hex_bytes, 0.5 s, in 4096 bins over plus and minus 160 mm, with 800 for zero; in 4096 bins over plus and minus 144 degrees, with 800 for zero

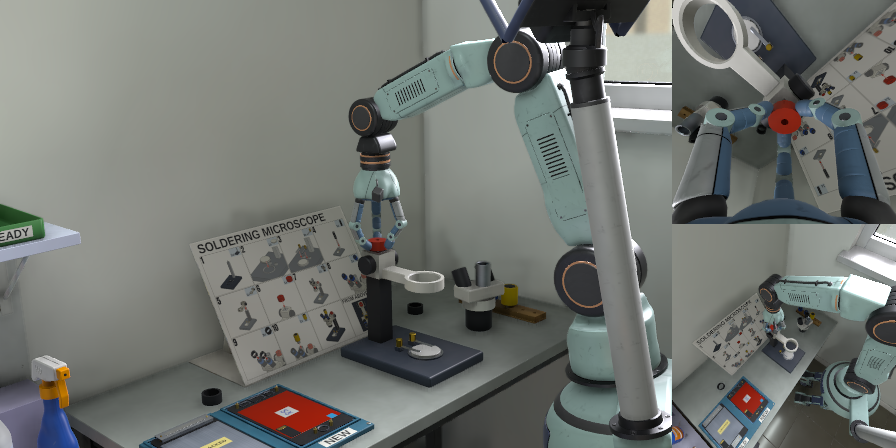R 66 442 1634, 0 100 0, -86 0 51, 31, tips 0 -22 146, 21 11 146, -21 13 146. Base. Camera 673, -1 24 97, 100 4 0

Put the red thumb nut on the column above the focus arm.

80E8047FB803802B49E25800800800800800800800800800800800800
